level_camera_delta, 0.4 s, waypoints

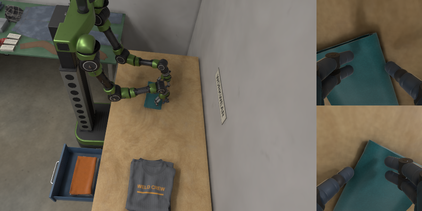R 181 1590 1120, -16 98 -8, -88 -18 -43, 44, tips 0 -31 145, 12 30 146, -12 30 146. L 200 1589 1320, -15 98 10, 85 18 -50, 45, tips 0 32 145, 12 -30 147, -12 -30 146. Base. Camera 2432, 8 82 57, 99 -10 0

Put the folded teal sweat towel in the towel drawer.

R501522500500500500501t500500500i500500500m500500500 L505521501500500500501t500500500i500500500m500499500
